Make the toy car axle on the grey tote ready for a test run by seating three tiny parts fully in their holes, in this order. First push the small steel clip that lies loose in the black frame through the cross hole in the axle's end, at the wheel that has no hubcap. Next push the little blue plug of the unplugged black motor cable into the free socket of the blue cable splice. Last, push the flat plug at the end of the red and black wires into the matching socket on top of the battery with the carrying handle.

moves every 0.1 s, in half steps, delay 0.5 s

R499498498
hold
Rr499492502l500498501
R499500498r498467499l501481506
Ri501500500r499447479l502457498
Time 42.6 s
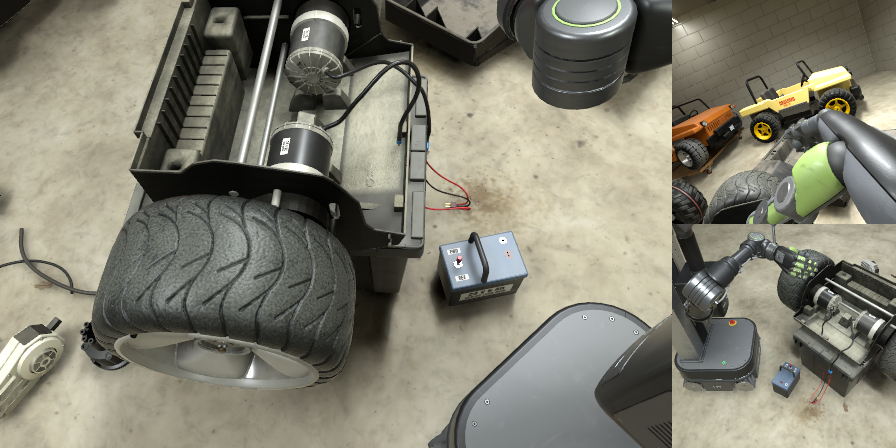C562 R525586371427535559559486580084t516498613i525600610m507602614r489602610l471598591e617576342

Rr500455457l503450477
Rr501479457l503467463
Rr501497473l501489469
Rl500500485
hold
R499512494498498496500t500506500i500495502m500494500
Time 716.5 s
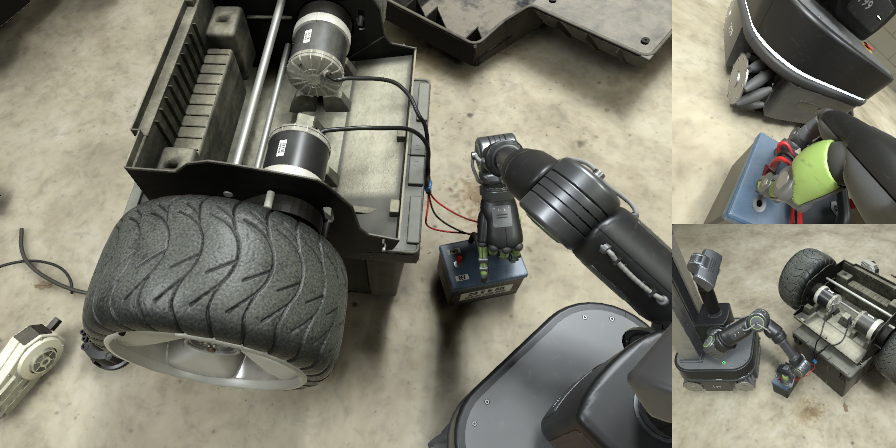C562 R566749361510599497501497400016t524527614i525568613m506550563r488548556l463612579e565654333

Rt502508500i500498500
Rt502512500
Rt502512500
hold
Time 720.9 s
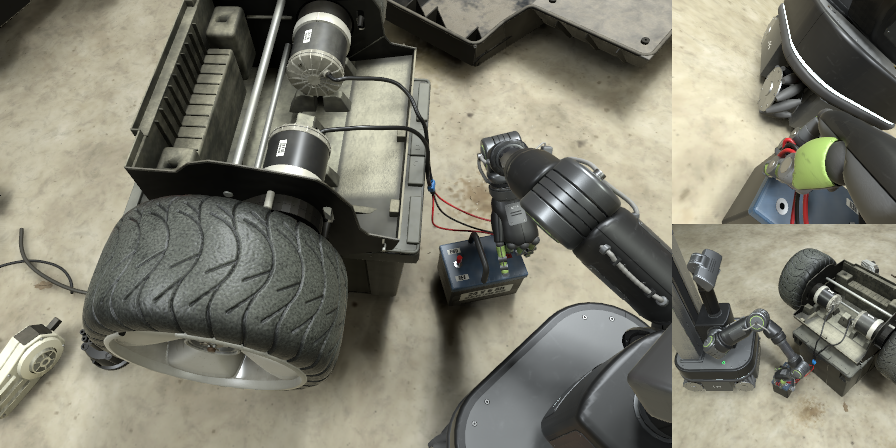C562 R573750365507600502521500402000t526544613i524571614m506550563r488548556l463612579e565654333

R497498499499502503500
R495498498500502504500
R496498500500502504500
hold
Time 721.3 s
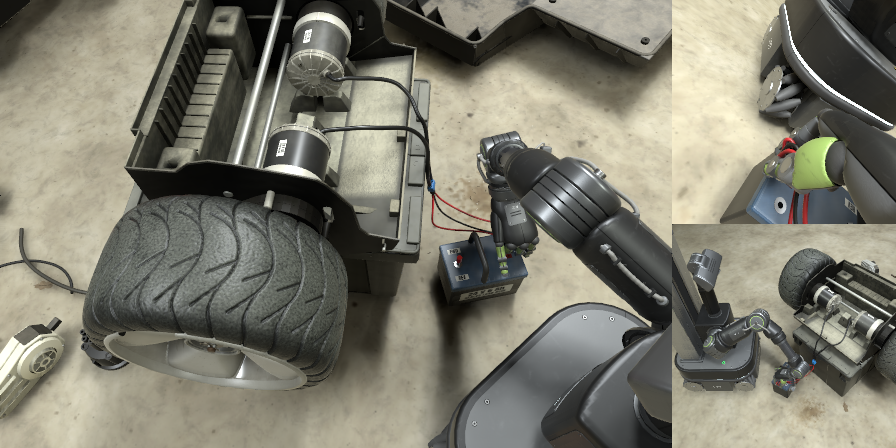C562 R573750364507600502522500402000t526544613i524571614m506550563r488548556l463612579e565654333

hold
hold
R499498498498500505500
R499498498497500513500
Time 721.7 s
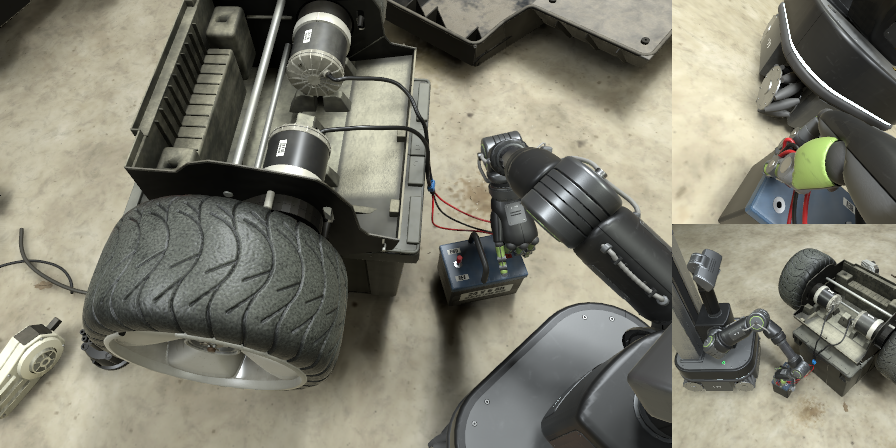C562 R572750364506600501521500402000t527544613i525571614m506550563r488548556l463612579e565654333

R500498500496500515500
R500498500498500514500
R500498500498500514500
R499498498497500513500
hold
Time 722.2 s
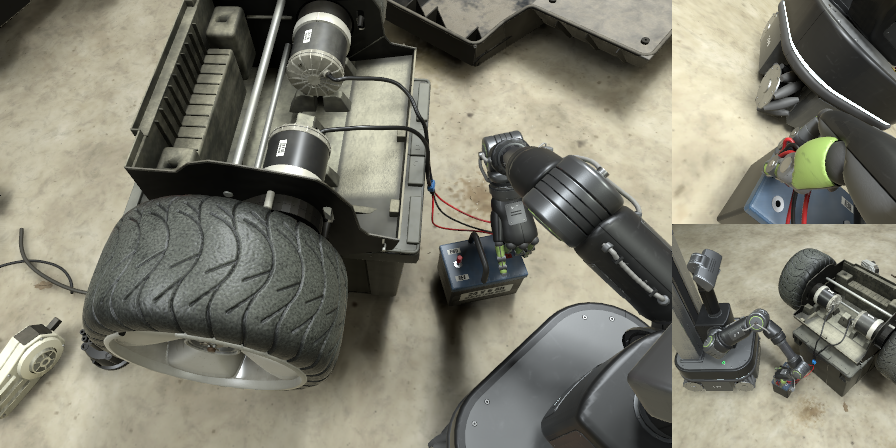C562 R572750364503600501521500402000t527544613i525571614m506550563r488548556l463612579e566653334

R497498499
hold
hold
R500498500499500507500
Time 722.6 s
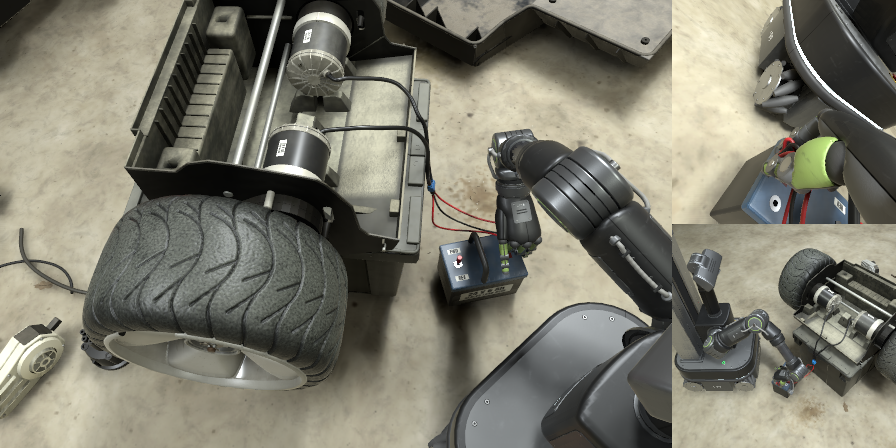C562 R572750364493600499521500402000t528544613i525571614m506550563r488548556l463612579e569651335

R500498500497500513500e520490512
R500498500496500515500
R500498500498500514500
R502498499498500514500
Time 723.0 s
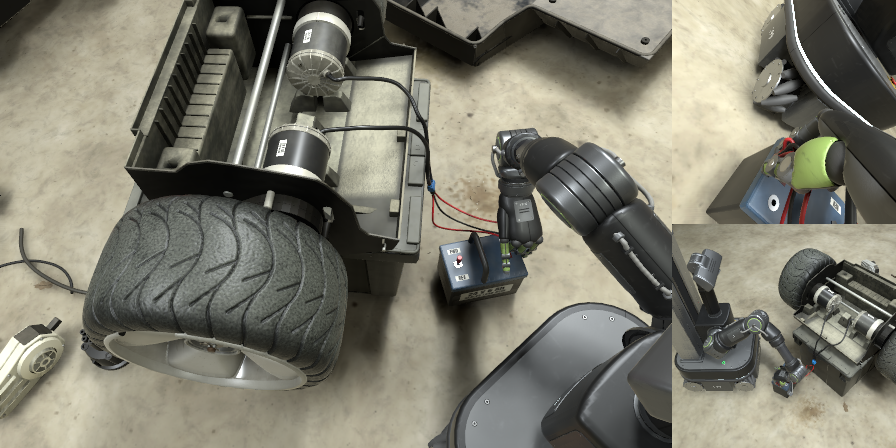C562 R572750364492600498521500402000t528544613i525571614m506550563r488548556l463612579e569651336

R500498500497500513500
R500498500
hold
hold
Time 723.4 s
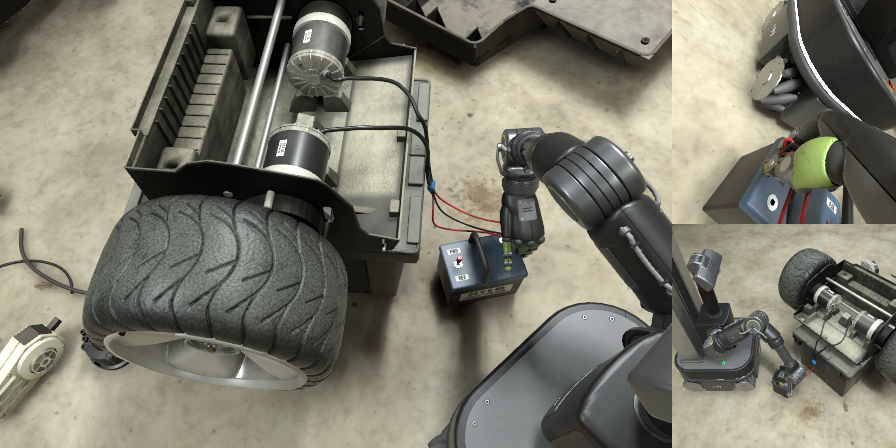C562 R572750364484599497521500402000t528544613i525571614m506550563r488548556l463612579e573650338

R499498498499500507500
R500498500498500510500
R500498500497500513500
R498498501497500513500
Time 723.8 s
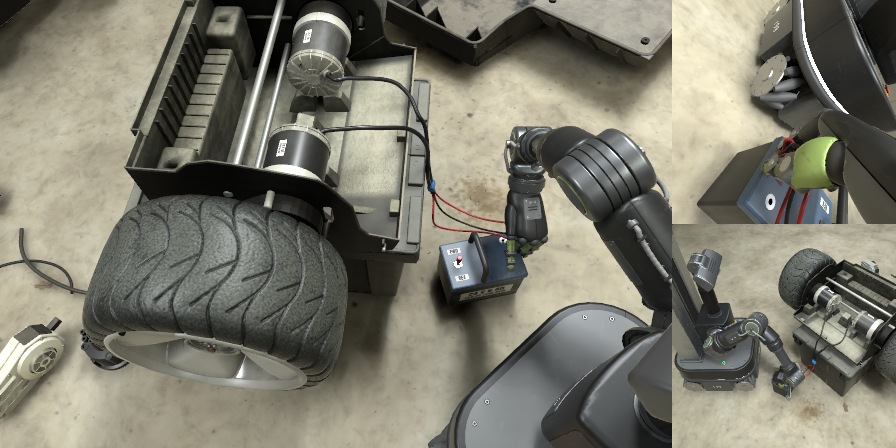C562 R573749364478597495521500402000t528544613i525571614m506550563r488548556l463612579e575649339

R499496498497502513500
R499498498497502513500
hold
R497498499
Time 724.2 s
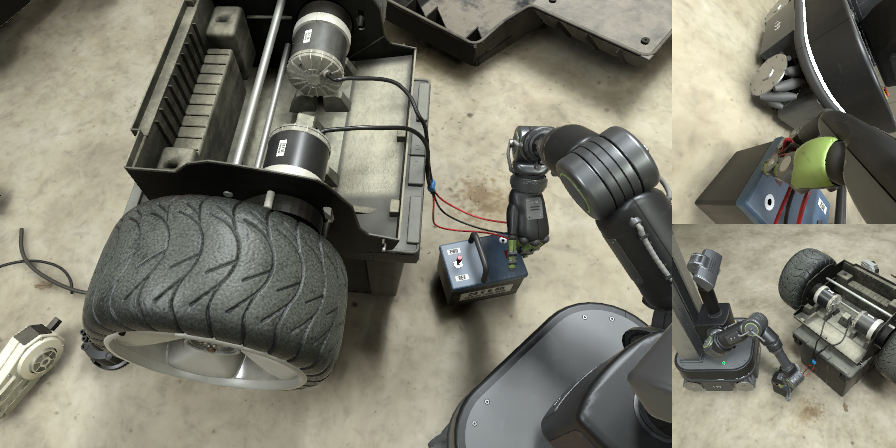C562 R573749364474596495521500402000t528544613i525571614m506550563r488548556l463612579e577649341

hold
hold
R497498499499500507500
R498498501497500513500
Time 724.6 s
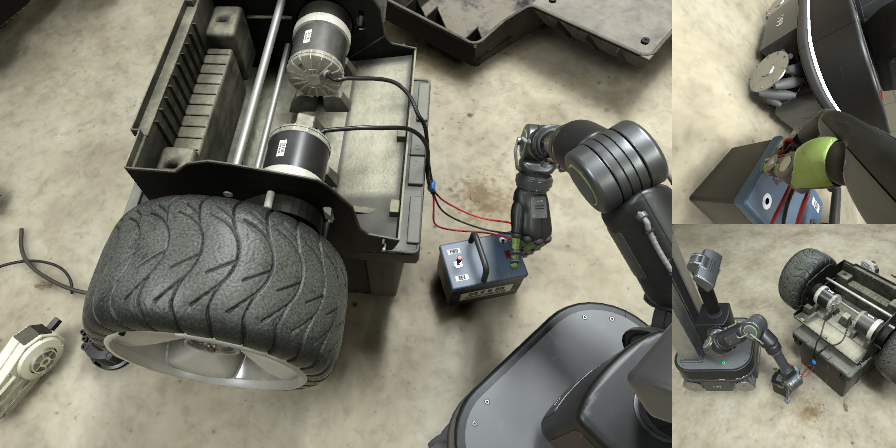C562 R573749364467594493521500402000t528544613i525571614m506550563r488548556l463612579e579648342

R500498500496500515500
R500498500498500514500
R497498499498500510500
hold
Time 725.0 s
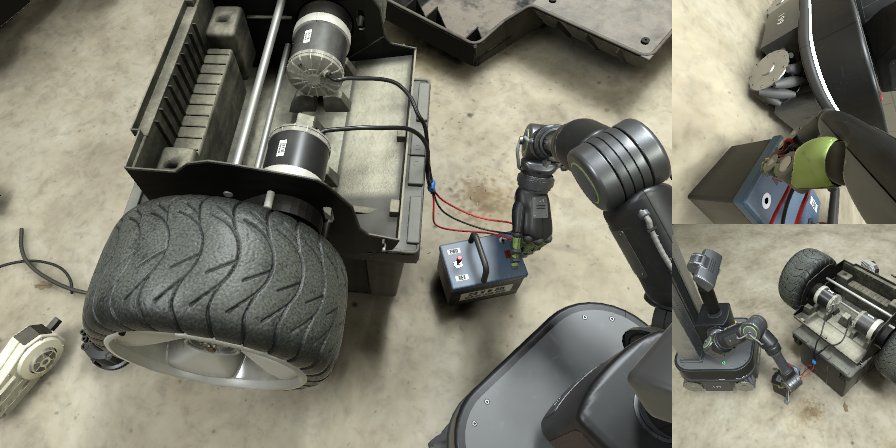C562 R573749364466594493521500402000t528544613i525571614m506550563r488548556l463612579e580648342

hold
hold
R504496500
R509496500
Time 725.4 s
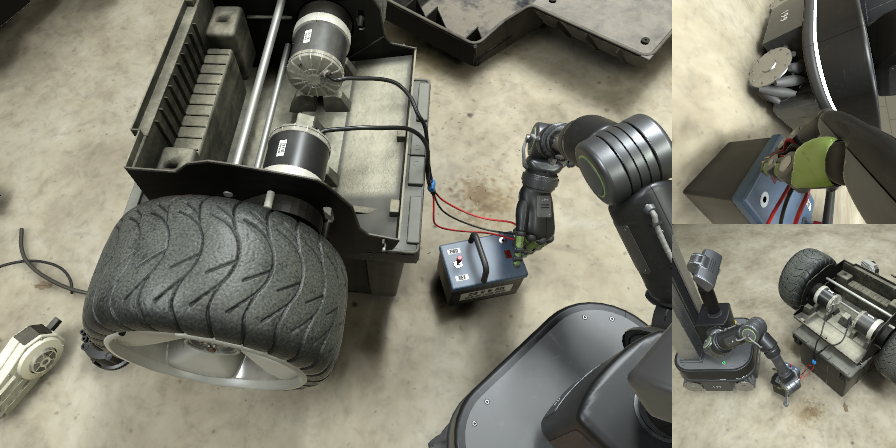C562 R573749365458590492521501402000t528545613i525571614m506550563r488548556l463612579e583648345

R509496500
hold
hold
R499498498
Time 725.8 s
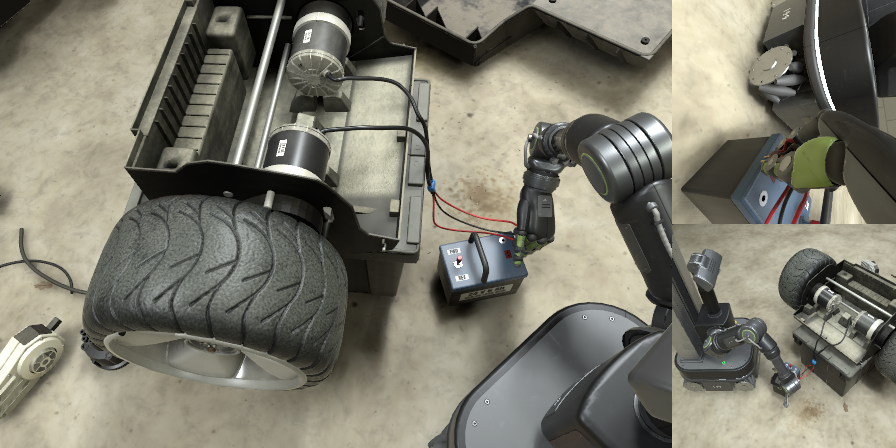C562 R573749365457590491521500402000t528545613i525571614m506550563r488548556l463612579e583648345

hold
R499496498
R497492499
R497490499
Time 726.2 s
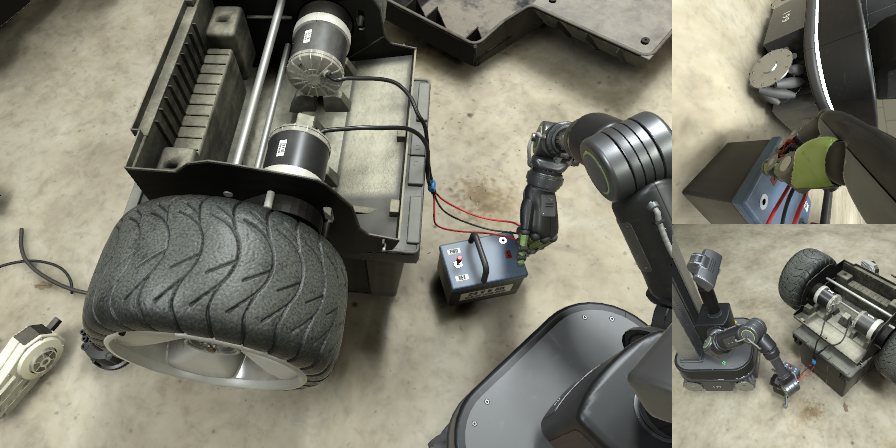C562 R574748365457590491521500402000t528545613i524571614m506550563r488548556l463612579e583648345

R497488499
R496488497
R496488497
hold
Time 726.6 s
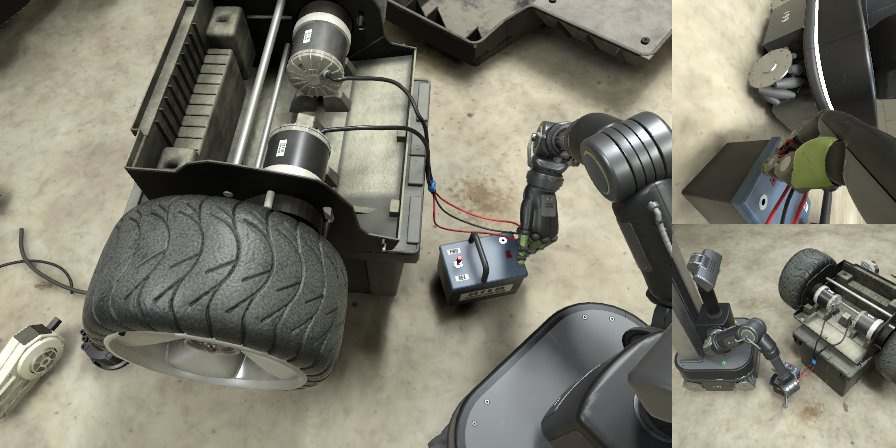C562 R574748364457590491521500402000t528545613i524571614m506550563r488548556l463612579e583647344

hold
R500498500
hold
hold
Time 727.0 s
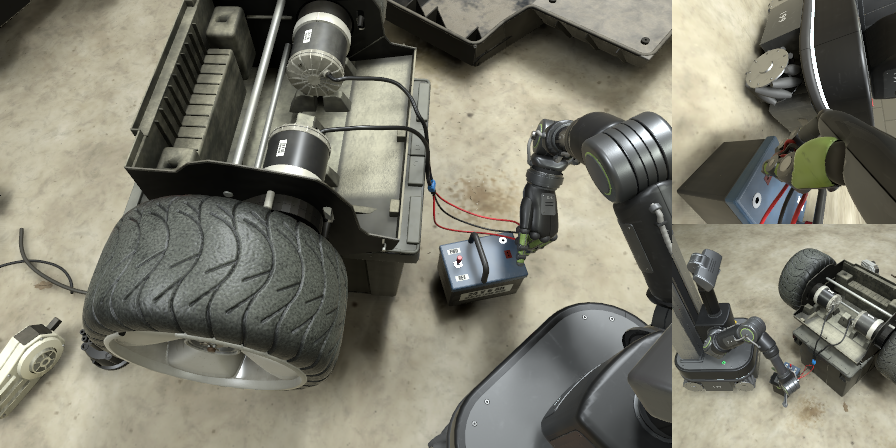C562 R573746364457590491521500402000t528545613i524571614m506550563r488548556l463612579e583646343

hold
R502500499
R504502500
R506506504
R506508504
R505508502
R503508501
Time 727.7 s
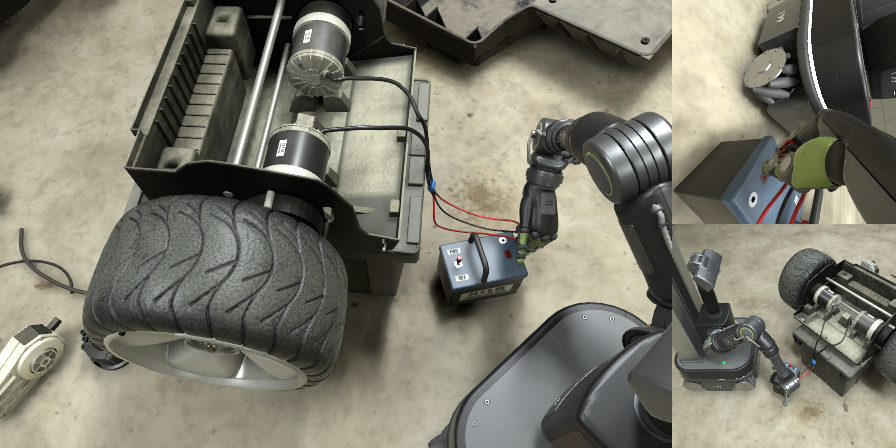C562 R573746364457590491521500402000t527545613i524571614m506550563r488548556l463612579e583646343

R498508501
R493506499
R492502497
R492500497
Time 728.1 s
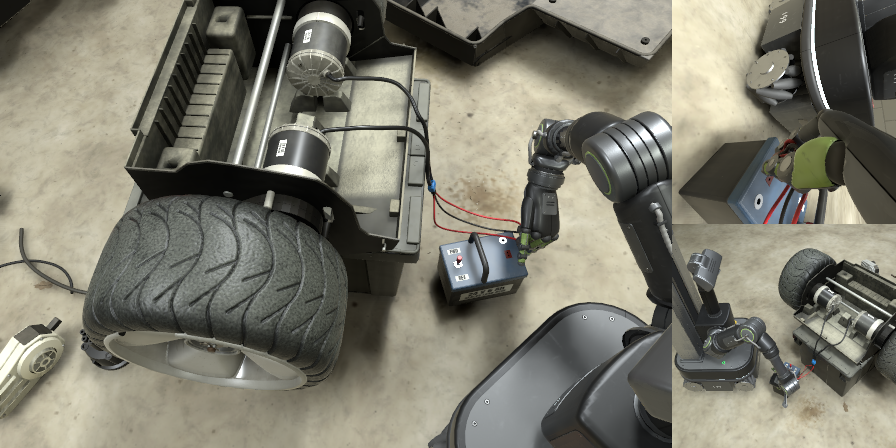C562 R574747365457590491521500402000t527545613i524571614m506550563r488548556l463612579e584647344

hold
hold
hold
R500500500500500504500
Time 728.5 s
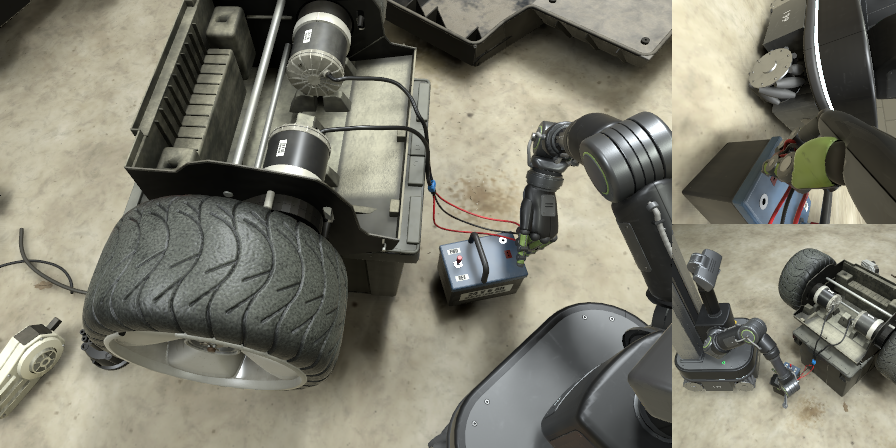C562 R574748365457590491521500402000t528545613i524571614m506550563r488548556l463612579e583648345

R500500500498500510500
R500502500497500513500
R500502500496500511500
R500500500499500507500
hold
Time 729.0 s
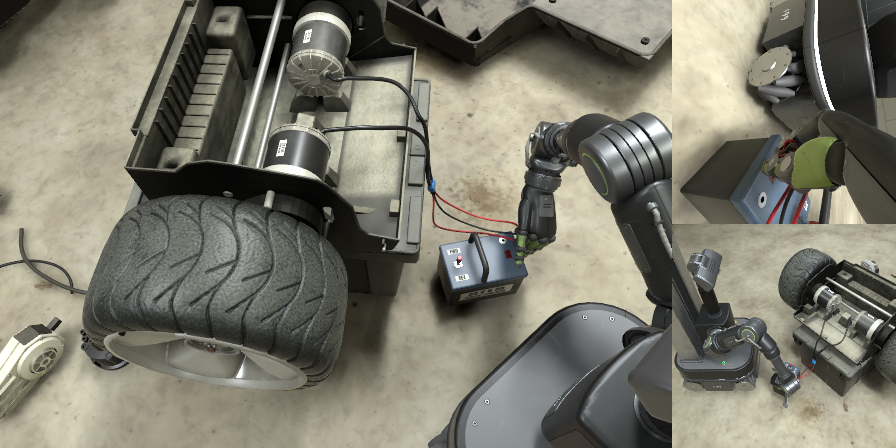C562 R573748365457590491521500402000t527545613i524571614m506550563r488548556l463612579e583648345

hold
hold
R499500498498500505500
R497500499498500510500
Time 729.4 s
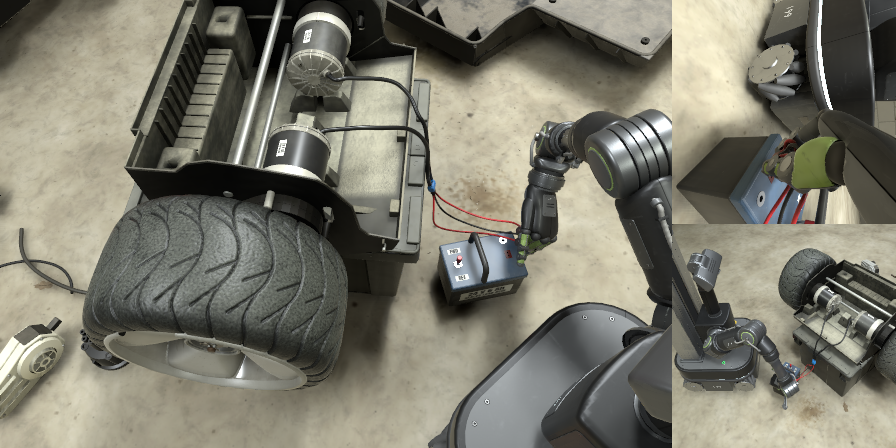C562 R573749365450586489521500402000t527545613i524571614m506550563r488548556l463612579e586648347

R497500499497500513500
R498500501497500513500
R500500500
hold
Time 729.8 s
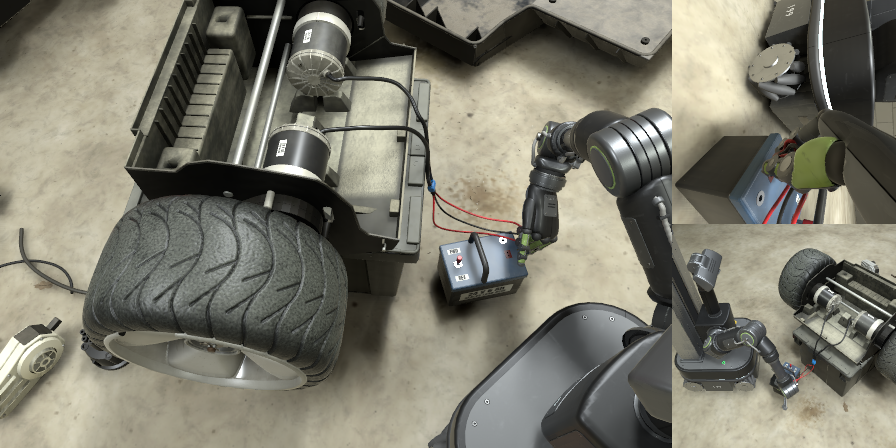C562 R573748365450586490521500402000t527545613i524571614m506550563r488548556l463612579e586648347

hold
R503498501
R504498500
R507496501
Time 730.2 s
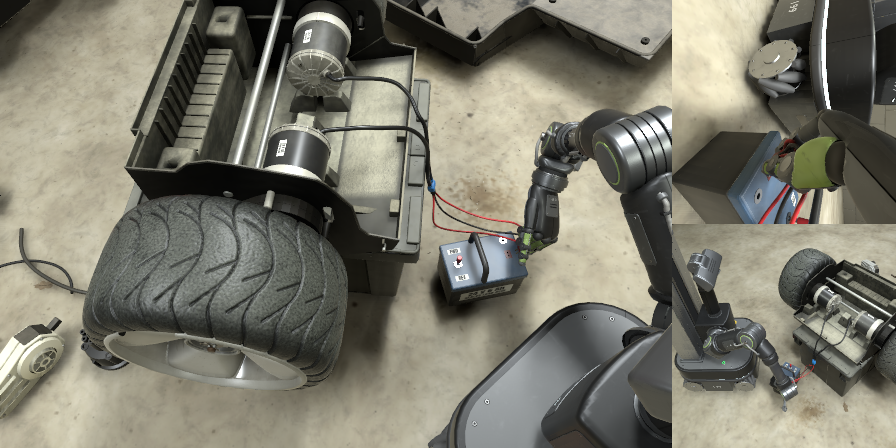C562 R573749365443581488521500402000t527545613i524571614m506550563r488548556l463612579e589649349

R507494501
R505492502
R503492501
R500490500
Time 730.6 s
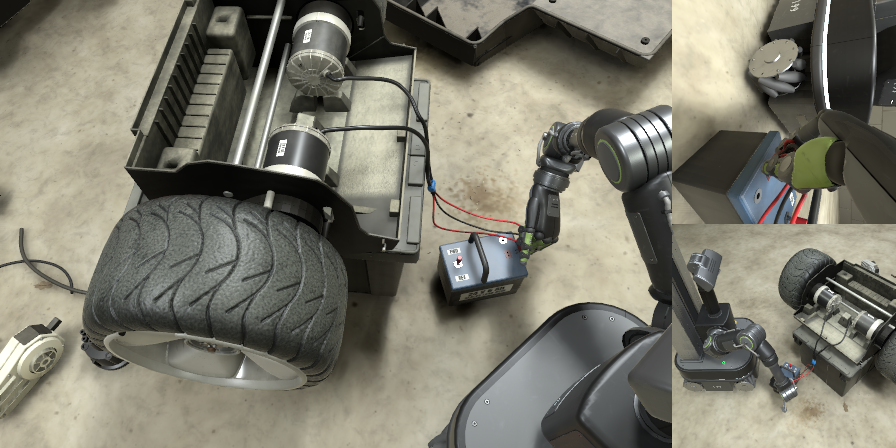C562 R573749365443581488521500402000t527545613i524571614m506550563r488548556l463612579e589649349

R499490498
R499490498e508494498
R499490498
hold
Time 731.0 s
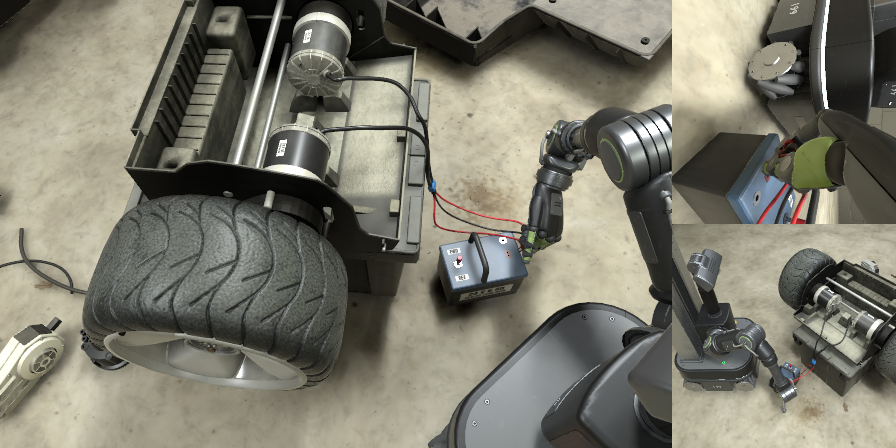C562 R574747365442581488521500402000t527545613i524571614m506550563r488548556l463612579e590649349

hold
hold
hold
hold
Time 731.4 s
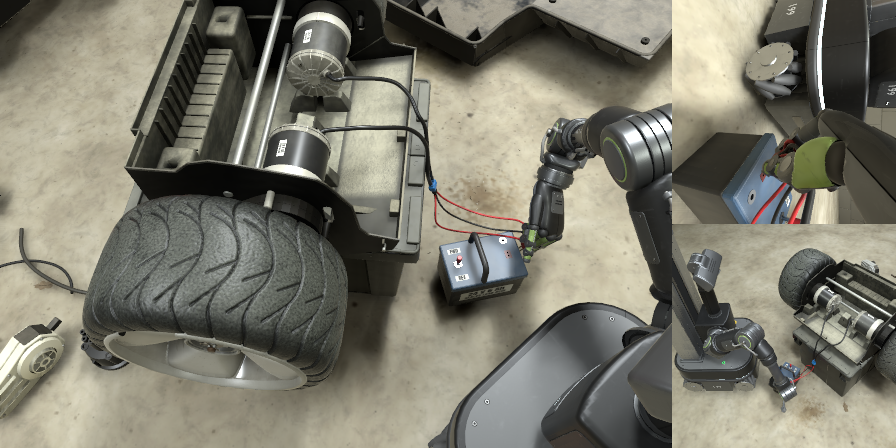C562 R574746365442581488521500402000t527545613i524571614m506550563r488548556l463612579e591647348

R500500500500500496500
R501500502502500490500
R503502501504500482500
R503504501506500477500
R502504499506500472500
R502504499506500472500
R500506500505500475500
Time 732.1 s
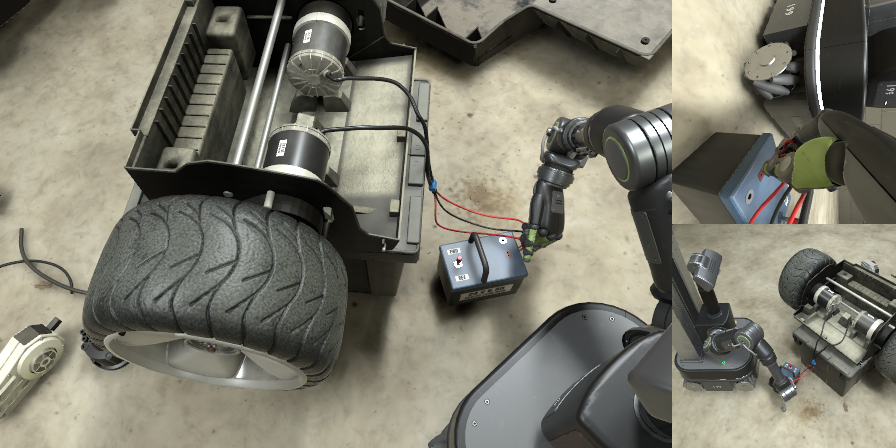C562 R574746365444582488521500402000t527545613i524571614m506550563r488548556l463612579e589647347

R497510499504500478500
R495510498505500479500
R495508498504500482500
R490504498
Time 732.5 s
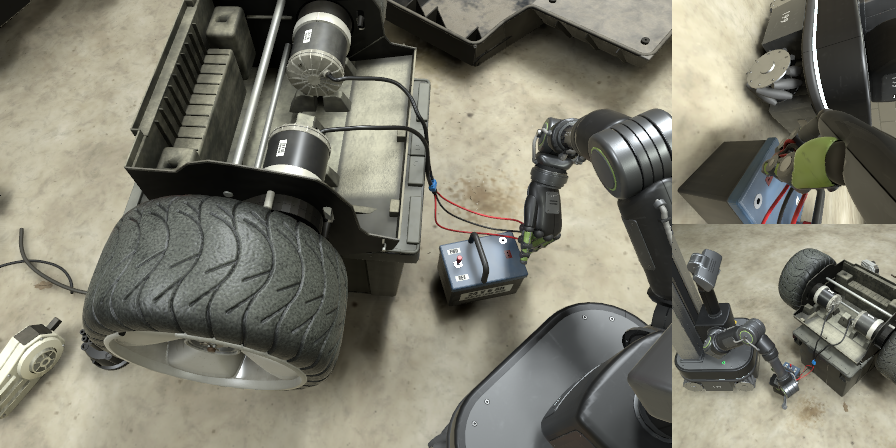C562 R575747365458590491521500402000t527545613i524571614m506550563r488548556l463612579e583647343

R487502497
R487500497
R490498498
hold
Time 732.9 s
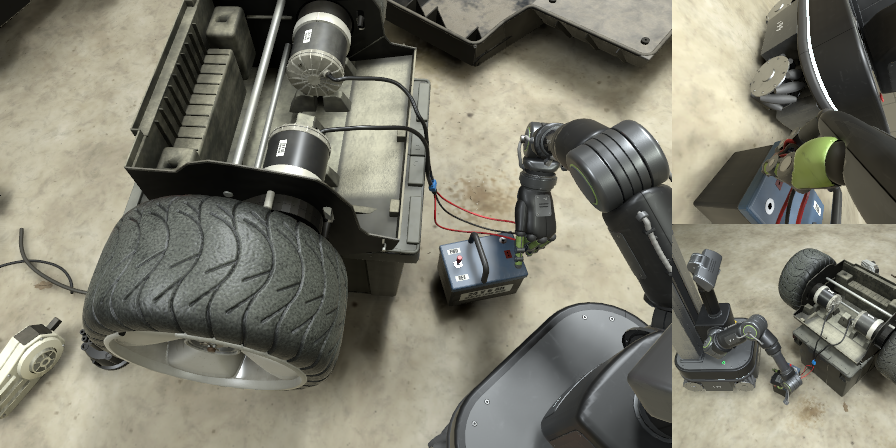C562 R575749365473596494521500402000t527545613i524571614m506550563r488548556l463612579e577649341

hold
hold
R500498500499500507500
R502498499497500513500
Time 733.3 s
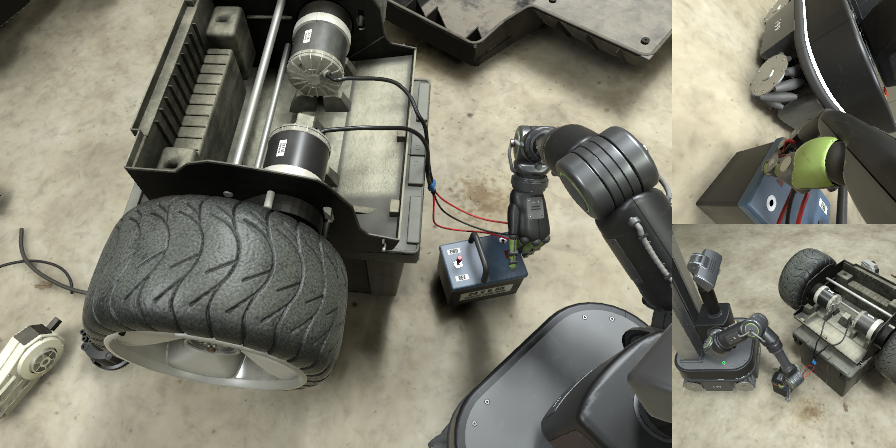C562 R573750365475597495521500402000t527545613i524571614m506550563r488548556l463612579e575649340

R502498499497500517500
R502498499497500517500
R502498499497500517500
R502498499497500513500
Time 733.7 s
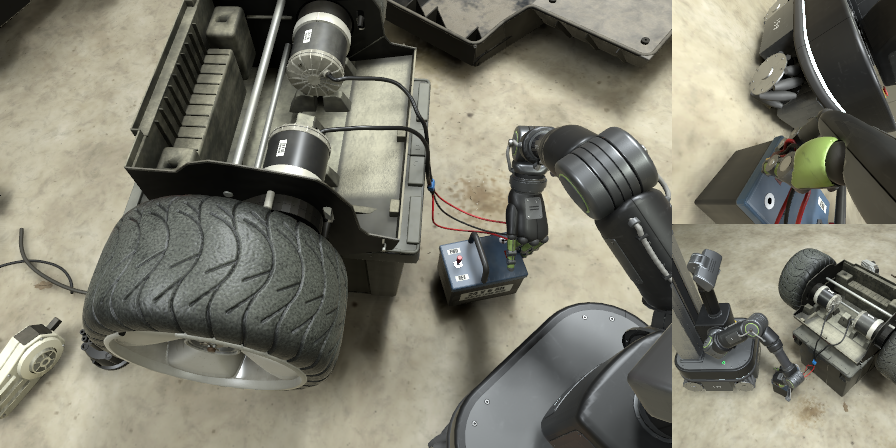C562 R572750364475597495521500402000t528545613i524571614m506550563r488548556l463612579e575649340

R500498500497500508500
hold
hold
R499498498499500507500
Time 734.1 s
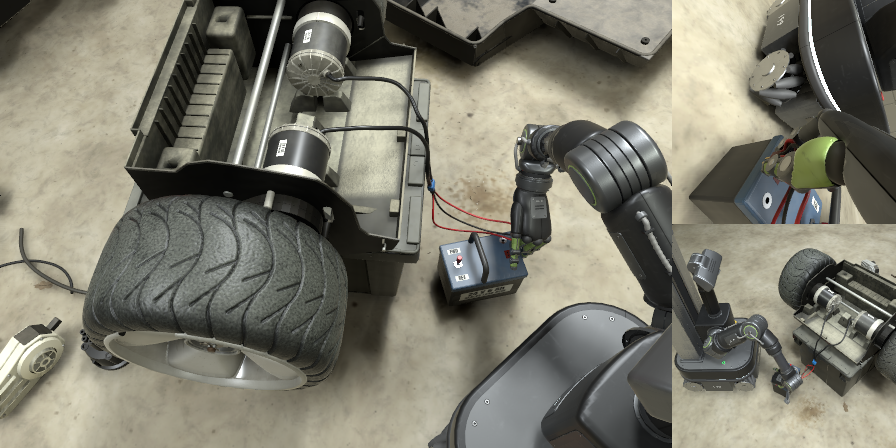C562 R573749364465593493521500402000t528545612i524571614m506550563r488548556l463612579e580648343

R499498498497500513500
R499498498497502517500
R497498499496502515500
R497498499498500514500
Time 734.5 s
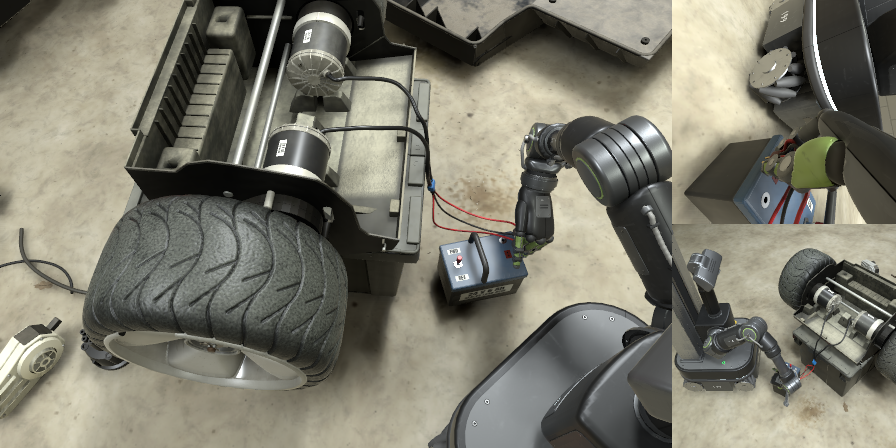C562 R573749365461592492521500402000t528545612i525571614m506550563r488548556l463612579e581648344

R497498499497500513500
hold
hold
R496498497499500503500
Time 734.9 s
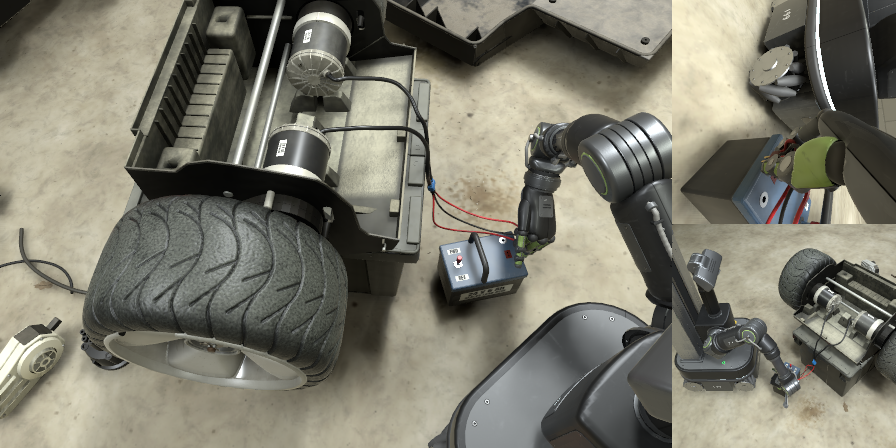C562 R573749365454588491521500402000t528545612i525571614m506550563r488548556l463612579e584648346

hold
hold
hold
hold
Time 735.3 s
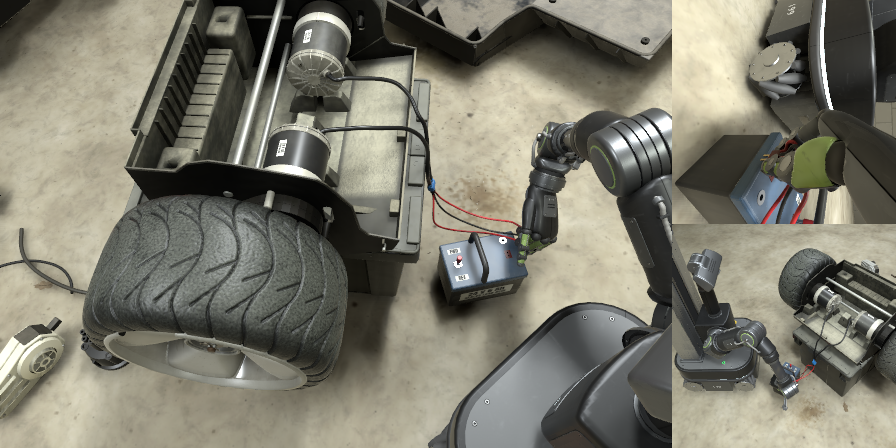C562 R573749365449585489521500402000t529545612i525571614m506550563r488548556l463612579e586649347

hold
hold
hold
hold
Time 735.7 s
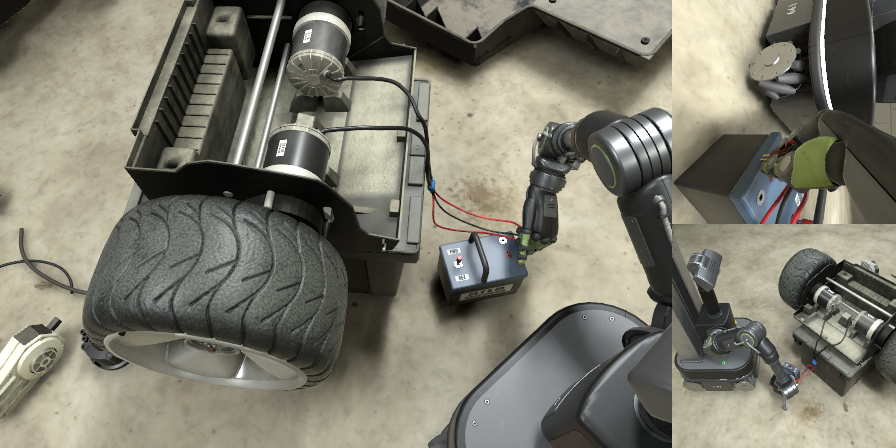C562 R573749365448585489521500402000t529545612i525571614m506550563r488548556l463612579e586649347

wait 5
R497498499498500505500
R497498499498500510500
R497500499497502513500
R496498497497502513500
R496498497496500513500
R496498497497500513500
hold
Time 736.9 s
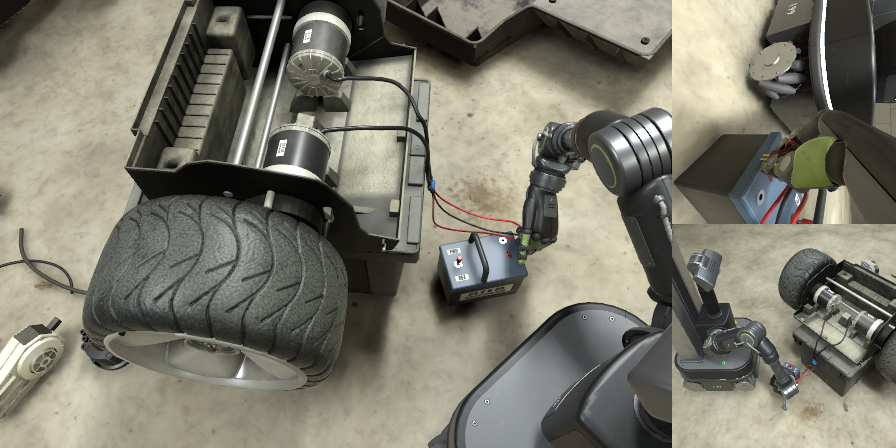C562 R573749365447584489521500402000t529545612i525571614m506550563r488548556l463612579e587649348

hold
R496500497499500503500
hold
hold
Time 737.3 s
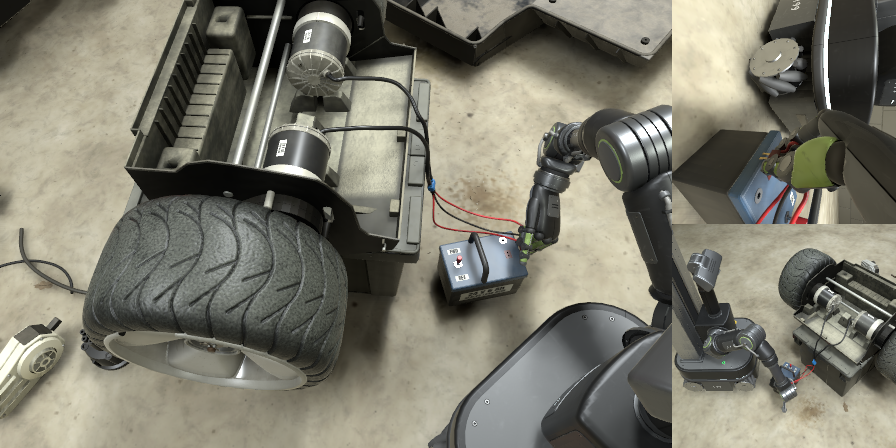C562 R573749365440579487521500402000t529545612i525571614m506550563r488548556l463612579e590650350

hold
hold
hold
R500498500
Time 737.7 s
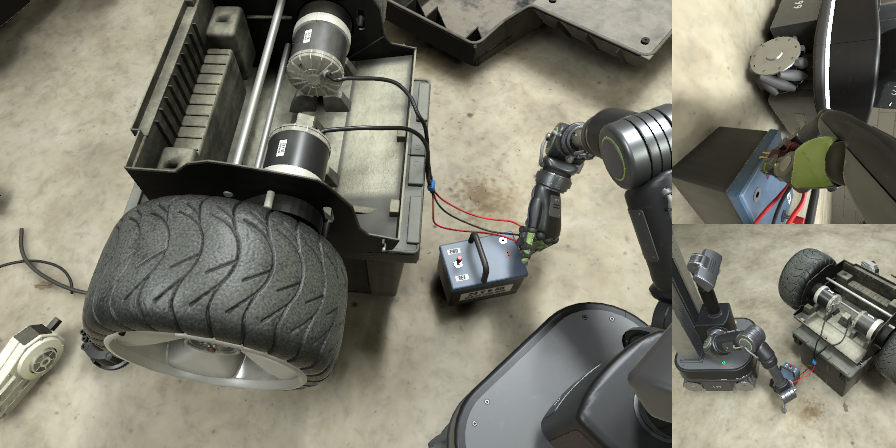C562 R573749364438578487521501402000t529545612i525571614m506550563r488548556l463612579e591650350

R503498501
R505496502
R507496501
R506492499500500496500
R502490499501500493500
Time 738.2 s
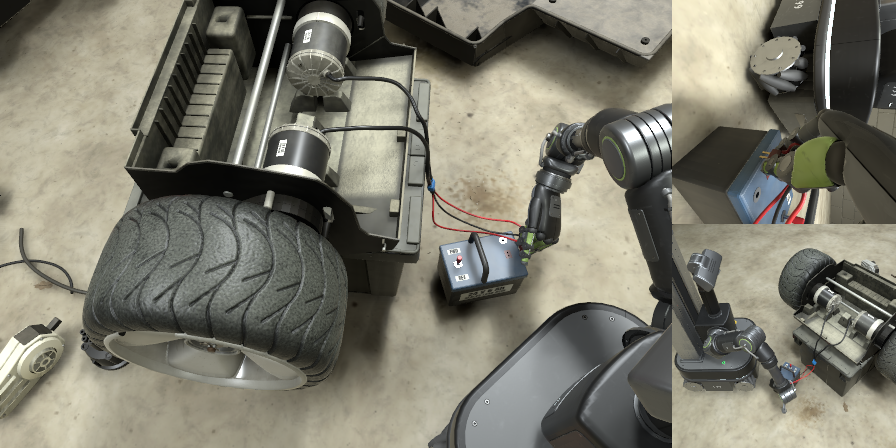C562 R573749364438578487521501402000t529545612i525571614m506550563r488548556l463612579e591650350

R497486499503500487500
R496486500503502487500e488486486
R495488498503502487500e491488487
R496490497502500490500
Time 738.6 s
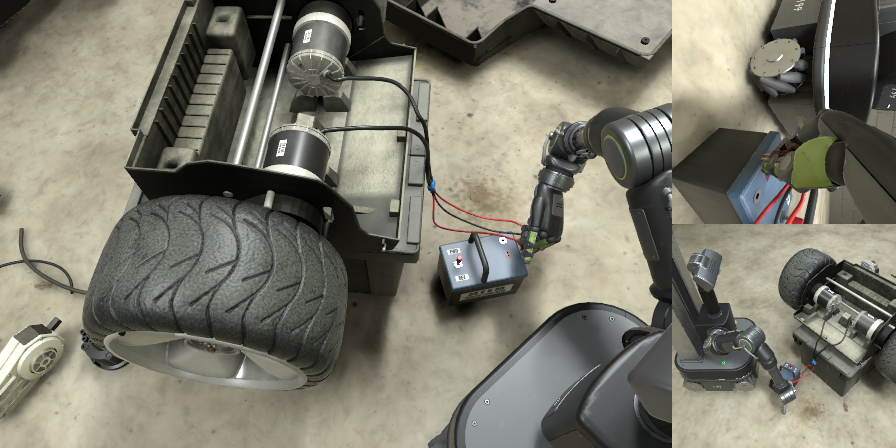C562 R574748365439578487521500402000t528545612i524571614m506550563r488548556l463612579e591650350

hold
hold
hold
hold
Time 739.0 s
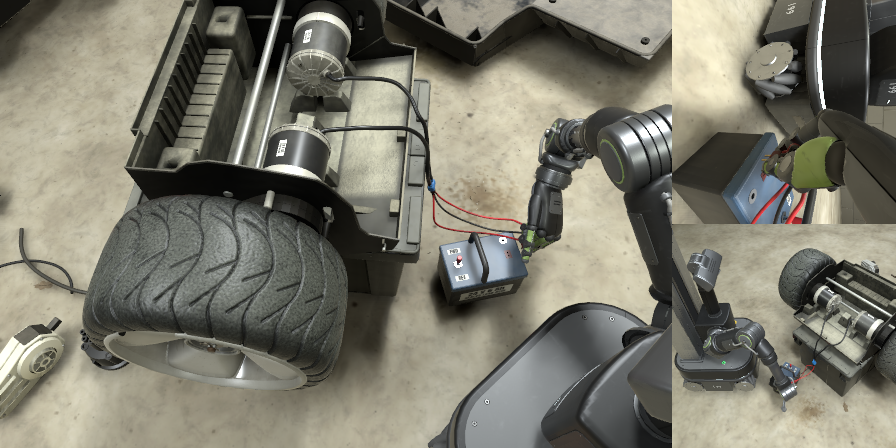C562 R573746365445583489520500402000t528545612i524571614m506550563r488548556l463612579e589647347

hold
R496498500503500496500
R490500498504500494500
R485500496504498491500
R482500496504498491500
R482498496506498490500
R482498496507498492500
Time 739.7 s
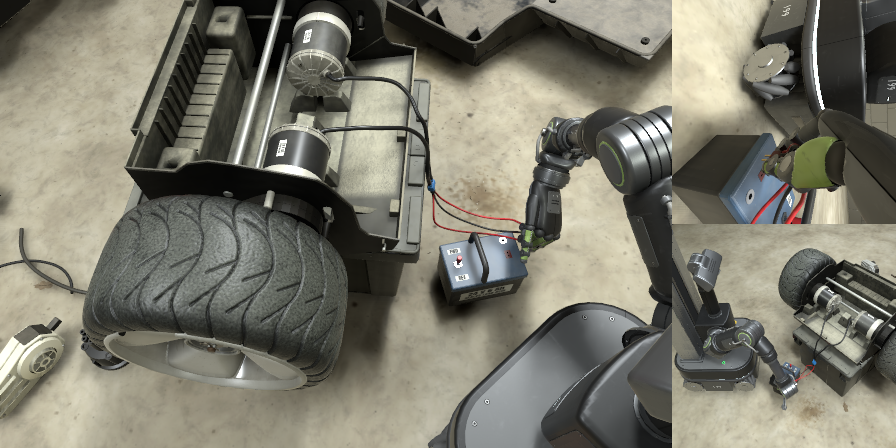C562 R573745365447584489520500402000t528545612i524571614m506550563r488548556l463612579e588646346

R482500496507498492500
R482500496504500491500
R485500496504500491500
R487498497504500494500
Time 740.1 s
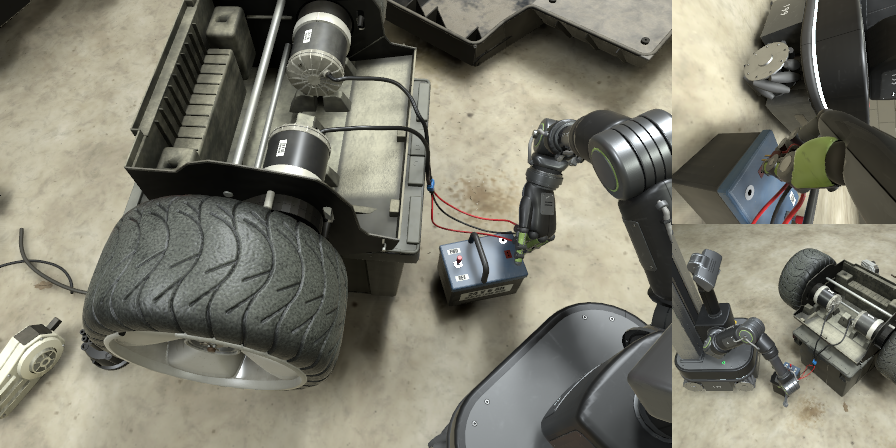C562 R570746364452588491521502402000t528545612i524571614m506550563r488548556l463612579e584646343

R492498497503498496500
hold
hold
hold
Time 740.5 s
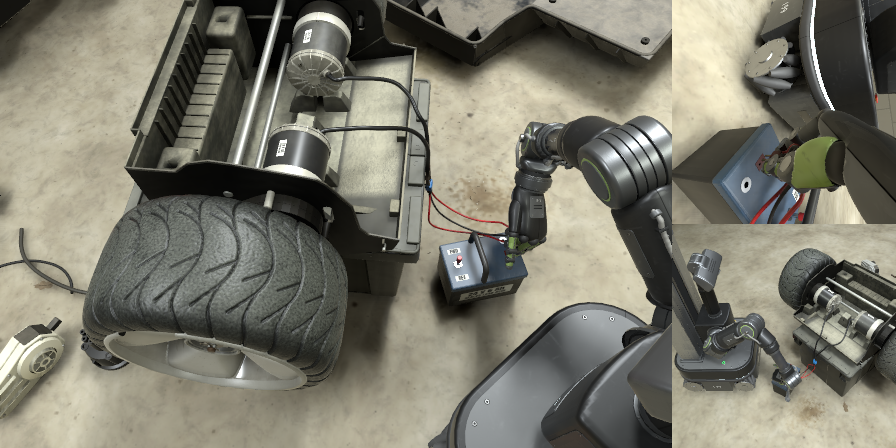C562 R567746363458591494522504403000t528545612i524571614m506550563r488548556l463612579e580645340

hold
R501502502
R501506502
hold
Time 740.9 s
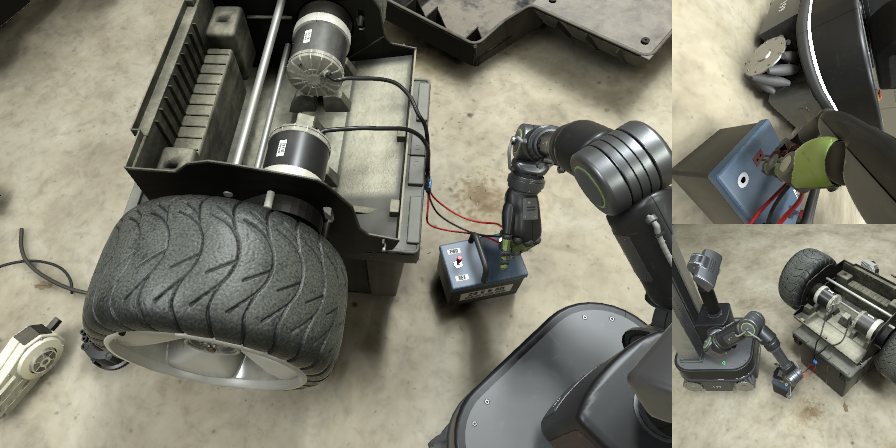C562 R566746363460592495523505403000t528545612i524571614m506550563r488548556l463612579e579645339

hold
hold
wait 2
R500500500
R502502499
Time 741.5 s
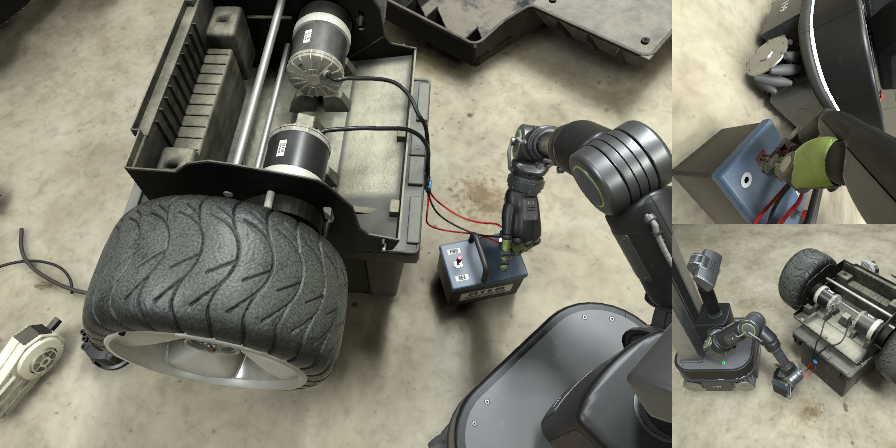C562 R566747363460592495523505403000t528545612i524571614m506550563r488548556l463612579e579646340

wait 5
R496498497
R496500497
hold
hold
